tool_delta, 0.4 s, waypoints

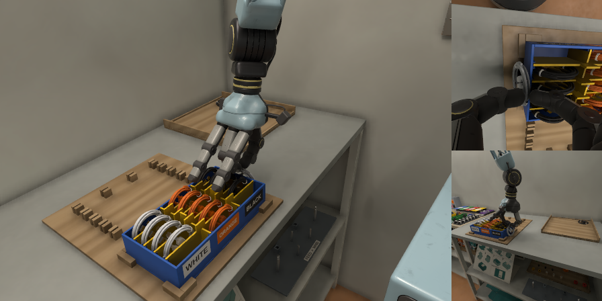R 12 397 626, -11 98 -14, -58 -18 -79, 5, tips 0 -15 158, 30 125 157, 0 14 161, -30 125 157. Base. Camera 1339, -3 49 87, 100 5 0

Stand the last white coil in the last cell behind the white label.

R500500497500500500495t500504497i500489509m500492496r500489508 B500500500
